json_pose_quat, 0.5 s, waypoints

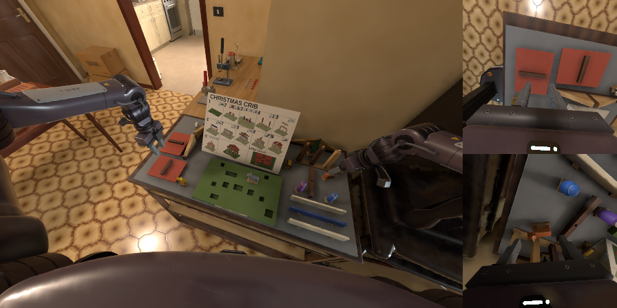R 511 -435 108, 25 8 -97, -31 95 0, 80. L 543 359 143, 0 0 -100, 99 -17 0, 36. Base. Head 4 52. Camera 131 5 673, 61 5 -79, 7 -100 0
{"right": {"position": [0.511, -0.435, 0.108], "rotation": [0.130, -0.153, 0.979, 0.020], "gripper": 0.080}, "left": {"position": [0.543, 0.359, 0.143], "rotation": [0.001, 0.765, 0.645, -0.002], "gripper": 0.036}, "base": [0.000, 0.000, 0.000], "head": [0.074, 0.911]}

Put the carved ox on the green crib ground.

{"right": {"position": [0.526, -0.431, 0.058], "rotation": [0.129, -0.153, 0.980, 0.021]}}
